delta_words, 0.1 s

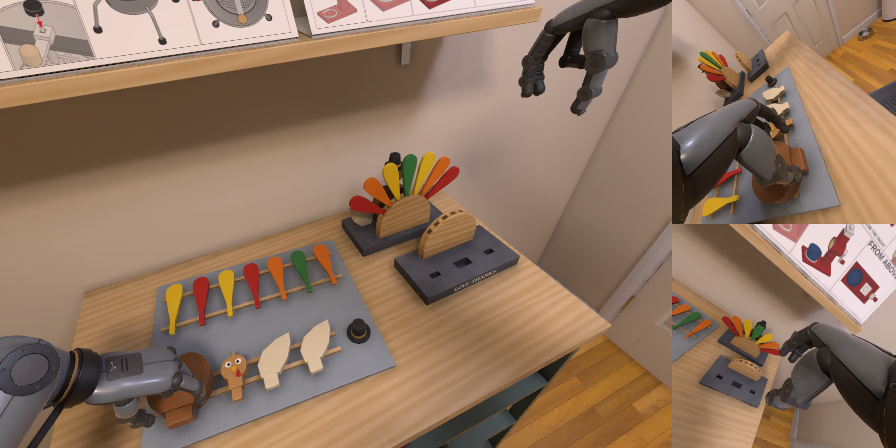R 289 160 446, 0 100 0, -33 0 94, 58, tips 17 10 124, 27 84 125, 6 84 124, -13 40 66. L -274 509 198, -1 100 2, -86 0 -50, 36, tips 17 -10 124, 27 -82 125, 6 -44 75, -13 -40 67. Camera 592, -3 64 77, 100 5 0

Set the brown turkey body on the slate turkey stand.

R left 1 away 1 tipaway 0 open 1t500500500i500500500m500500501r500500500 L right 0 tipaway 0 open 1t500500500i500500500m500500500r500500500
